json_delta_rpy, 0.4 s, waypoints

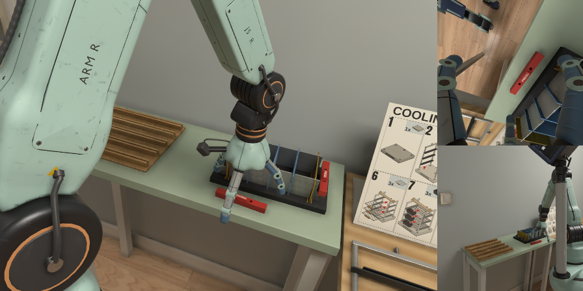R 325 -166 48, 0 -1 -100, 100 -10 0, 142, tips 0 -91 141, 79 45 141, -79 45 141. Base. Camera -199 -252 528, 79 22 -57, 32 -94 8

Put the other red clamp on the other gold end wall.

{"arm": {"position": {"x": -1.5, "y": 6.3, "z": -45.1}, "rotation": {"roll": 0.0, "pitch": 0.0, "yaw": 1.9}, "grip": 0.99, "thumb": {"thumb_x": 0.0, "thumb_y": 0.6, "thumb_z": 0.8}, "index": {"index_x": 0.2, "index_y": -0.4, "index_z": 0.4}, "middle": {"middle_x": -0.1, "middle_y": 0.0, "middle_z": -0.1}}}
